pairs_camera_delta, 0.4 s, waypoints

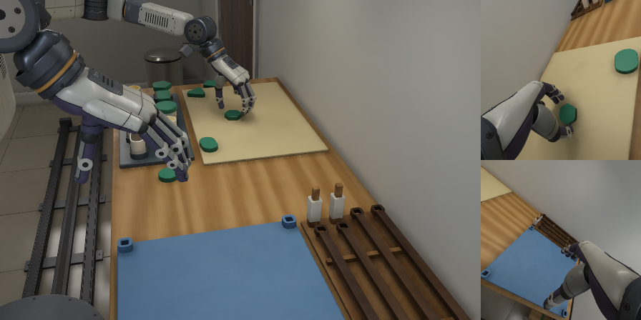R -135 11 588, 1 86 51, 98 -11 18, 96, tips 15 -12 123, 21 106 124, 4 106 125, -13 107 122, -28 104 102. L -20 -146 1310, 1 86 51, -87 -25 42, 58, tips 15 -10 124, 23 -83 125, 6 -83 125, -10 -40 66, -21 -39 60. Base. Camera 582, -1 -86 -51

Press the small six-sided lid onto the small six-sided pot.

R: position x=+0 y=+0 z=+0 | L: position x=+0 y=+13 z=+7 rotation rx=-0.1 ry=-0.2 rz=+0.4 grip=-20 thumb thumb_x=+0 thumb_y=-10 thumb_z=+0 index index_x=+0 index_y=+7 index_z=+0 middle middle_x=+0 middle_y=+6 middle_z=+0 ring ring_x=+0 ring_y=+0 ring_z=-1 little little_x=+0 little_y=+0 little_z=-1 | base forward=+0 left=+0 turn_left=+0.0
